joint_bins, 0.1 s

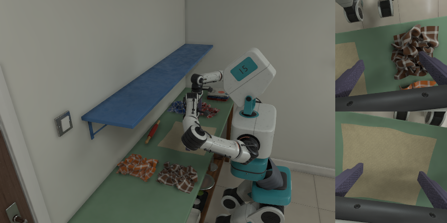R joints 125 40 -98 103 -61 98 -117, 406 -171 179, 0 0 -100, 0 100 0, 128. L joints 127 39 -94 113 124 -97 75, 345 141 189, 0 0 -100, 0 100 0, 128. Torso joints 203. Base. Camera -16 1346 999, 34 -83 -44, -93 -36 -4

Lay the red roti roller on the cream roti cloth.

128 129 127 130 126 126 132 255 128 128 128 128 128 128 128 255 128 128 128 128
